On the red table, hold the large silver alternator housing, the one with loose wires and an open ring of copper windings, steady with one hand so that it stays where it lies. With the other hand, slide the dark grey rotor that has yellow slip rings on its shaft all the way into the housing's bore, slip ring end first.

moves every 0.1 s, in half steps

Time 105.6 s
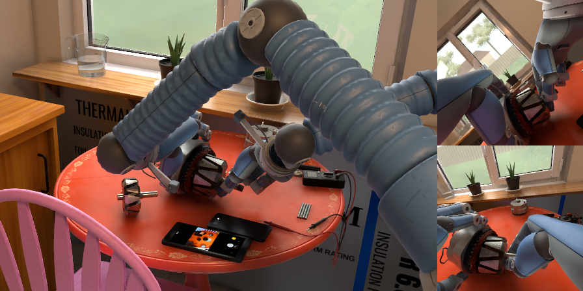C523 R513658554441578522543507590000t526564697i530585700m511572601r482569590e642569512 L487644562514577562457562434129t522499697i536340700m507349700r478351693e525540459

hold
hold
hold
R500484497
hold
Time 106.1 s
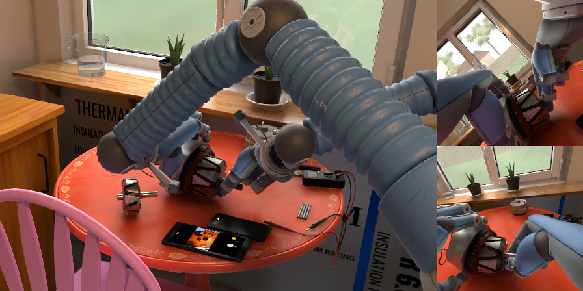C523 R513657554441578522543507590000t527564697i530585700m511572601r482569590e642569512 L487644562514577562457561433129t522500697i536340700m507349700r478351693e526540459

hold
hold
hold
hold
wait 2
R499484496
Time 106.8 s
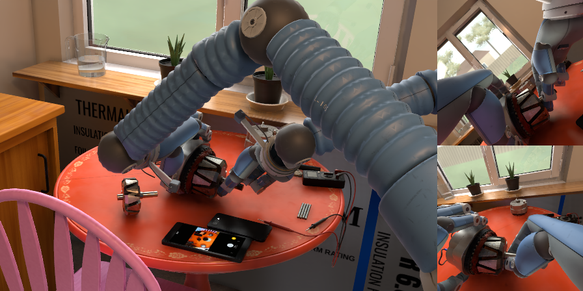C523 R513657554441577522543507590000t527564697i530585700m511572601r482569590e642569512 L487644562514577562457561433129t522500697i536340700m507349700r478351693e526540460

hold
hold
hold
hold
hold
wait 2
